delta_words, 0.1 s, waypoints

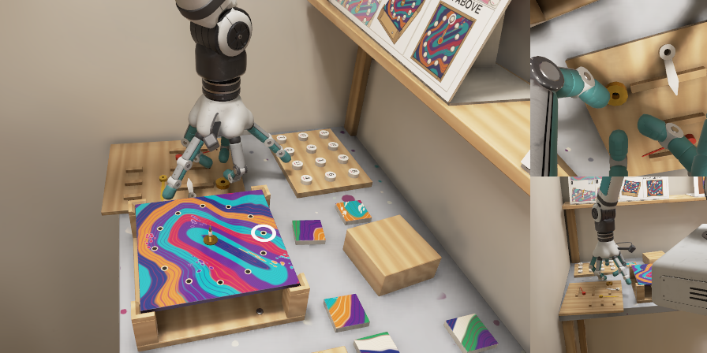R -53 469 650, -1 100 0, -53 0 85, 36, tips 0 -26 132, 113 -37 129, 15 21 132, -15 21 132, -113 -36 129. Base. Camera 510, 3 59 80, 100 -5 0

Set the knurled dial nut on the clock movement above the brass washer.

R right 1 down 5 ccw 1 close 1t500500500i499500501m500500500r500500500l500500500 B500500500
